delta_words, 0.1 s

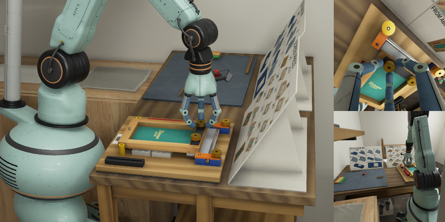R 74 688 1397, 0 100 -1, -8 -1 -100, 33, tips 0 -24 146, 21 12 146, -22 12 147. Base. Camera 766, -1 42 91, 100 3 0

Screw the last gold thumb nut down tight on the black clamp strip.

R right 0 ccw 29t500500500i501500500m500500500 B500500500
